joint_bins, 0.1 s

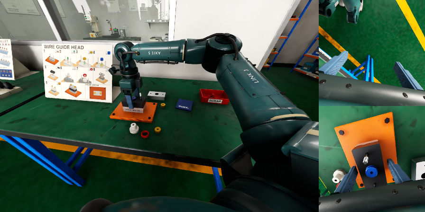R joints 112 26 -107 79 -69 87 -3, 525 -130 63, 0 0 -100, 80 -60 0, 72. L joints 25 133 1 111 138 -100 16, 264 388 240, 0 0 -100, 0 100 0, 110. Torso joints 242. Base. Head -28 37. Camera 106 -41 344, 71 -37 -60, -47 -88 0

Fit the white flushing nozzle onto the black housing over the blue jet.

134 128 129 129 133 132 129 166 128 128 128 128 128 128 128 255 128 128 128 128 128 128
